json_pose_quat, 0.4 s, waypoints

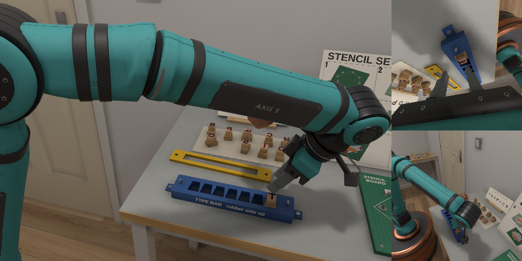R 701 22 76, -35 34 -87, -71 -70 1, 41. Camera 369 -419 542, 26 80 -54, 96 -29 2
{"arm": {"position": [0.701, 0.022, 0.076], "rotation": [0.092, -0.893, 0.374, 0.234], "gripper": 0.041}}

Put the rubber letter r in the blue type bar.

{"arm": {"position": [0.734, 0.071, 0.080], "rotation": [0.180, -0.691, 0.676, 0.183]}}
